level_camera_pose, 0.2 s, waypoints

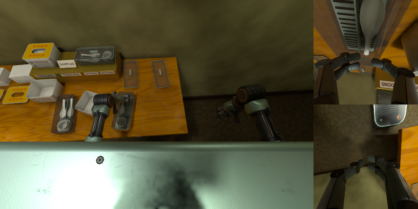R 360 688 252, 0 100 -1, -100 0 8, 5, tips 0 -11 145, 12 11 147, -12 11 147. L -224 770 400, 11 85 52, -99 8 7, 22, tips 0 20 130, 12 -19 131, -12 -19 131. Base. Head 0 65. Camera 834, 0 91 42, 100 0 0
R590672313500600499400500508005t500500500i500500500m500500500 L444692350511585552401508507022t500500500i500500500m500500500 B500500500 E500500

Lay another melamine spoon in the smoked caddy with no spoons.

L444689350510585552401508506026t500503500i500497500m500497500
